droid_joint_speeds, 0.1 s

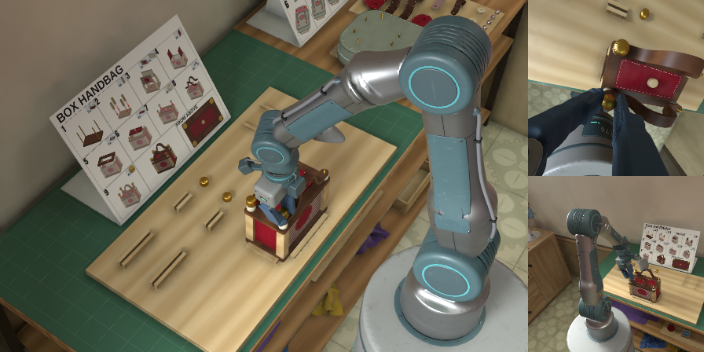R joints -18 8 135 -15 40 -159, 375 66 178, 2 -17 -99, 14 -98 17, 20. Torso joints 176. Camera -260 774 1404, 45 -46 -76, -71 -70 0

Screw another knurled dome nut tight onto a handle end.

[-0.05, 0.05, 0.06, -0.17, -0.11, 0.21, 1.00, 0.000]
